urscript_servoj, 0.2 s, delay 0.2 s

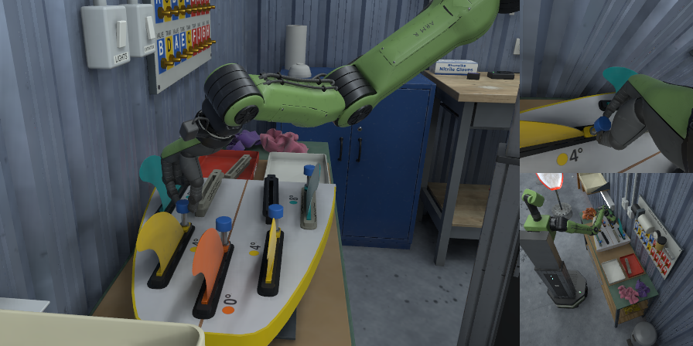R joints 27 42 72 -101 84, 469 -583 158, 0 -1 -100, -24 -97 1, 13, tips 13 28 124, 15 66 125, 7 45 70, -10 41 62. Torso joints 778. Base. Camera 1029 -139 485, -82 -44 -36, -48 88 1
servoj([0.4657, 0.7407, 1.2625, -1.7706, 1.4591])
rq_move(221)
set_thumb([0.013, 0.028, 0.124])
set_index([0.015, 0.066, 0.125])
set_middle([0.007, 0.045, 0.070])
set_ring([-0.010, 0.041, 0.062])
set_torso([0.778])
set_base([0.000, 0.000, 0.0000])

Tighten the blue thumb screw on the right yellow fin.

servoj([0.4666, 0.7411, 1.2620, -1.7727, 1.4608])
rq_move(227)
set_thumb([0.000, 0.030, 0.124])
set_index([0.029, 0.064, 0.125])
set_middle([0.007, 0.045, 0.069])
set_ring([-0.010, 0.041, 0.061])
set_base([0.000, 0.000, 0.0003])
